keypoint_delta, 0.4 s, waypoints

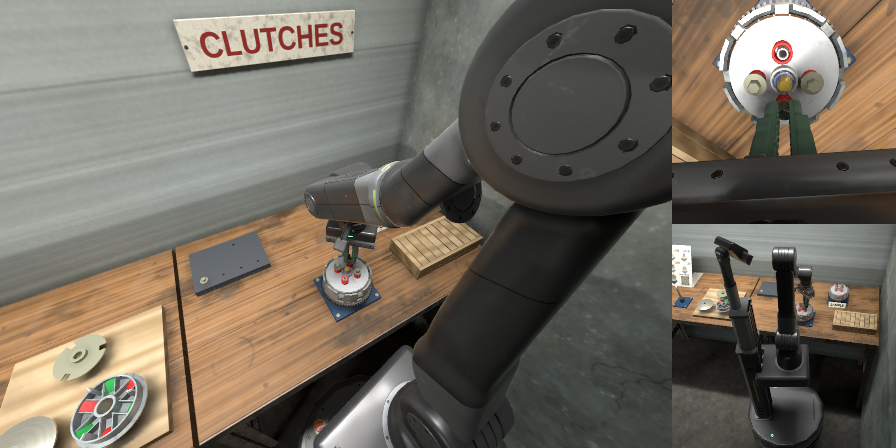R 36 508 388, 0 100 0, -98 0 22, 9. Base. Head 50 45. Camera 1476, 0 71 71, 100 0 0

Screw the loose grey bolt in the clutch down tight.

R499499501483501491517501511 B500500500
